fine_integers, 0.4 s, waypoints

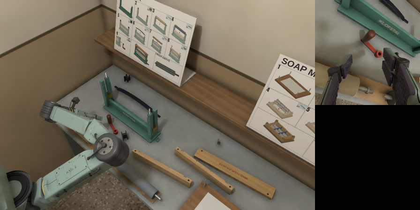R 588 285 909, 63 5 -78, 55 -73 40, 58. Base. Camera 440 -553 1911, 34 57 -75, 84 -54 -2
58798,28548,90903,25861,10452,9431,5822,0,0,0

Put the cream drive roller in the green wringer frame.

54570,33517,92750,22414,17152,7316,5824,-2,2,0
